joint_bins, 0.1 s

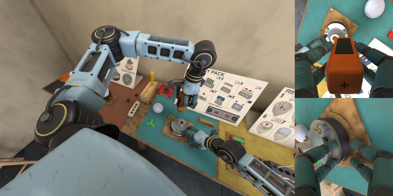R joints 57 42 -90 110 -118 37 -6, 412 11 41, 17 63 -75, -19 -73 -66, 22, tips 18 -19 131, 19 19 131, -19 19 131, -19 -20 131. L joints 106 39 -98 107 -77 88 114, 437 112 250, 1 -2 -100, 69 72 -1, 34, tips 19 26 130, 19 -25 130, -19 -24 130, -19 27 130. Torso joints 723. Base. Head 41 50. Camera 109 50 617, 48 42 -77, 66 -75 0

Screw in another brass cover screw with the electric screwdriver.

128 128 128 128 128 128 128 46 128 128 128 128 128 128 128 128 128 128 128 128 128 128 128 128 128 128 128 43 128 128 128 128 128 128 128 128 128 128 128 128 128 128 128 128 128 128
